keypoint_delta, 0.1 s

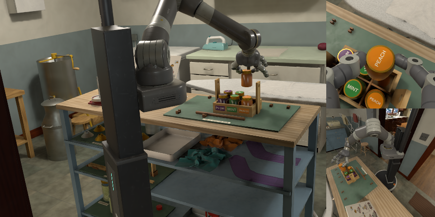R 395 423 1820, 12 67 73, 99 -1 -15, 40, tips 0 -33 175, 30 94 176, 0 30 178, -30 94 176. Base. Camera 645, -2 31 95, 100 8 0

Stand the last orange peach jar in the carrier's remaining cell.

R515520484519501497489501500t500517495i500500500m500475492r500500500 B500500500
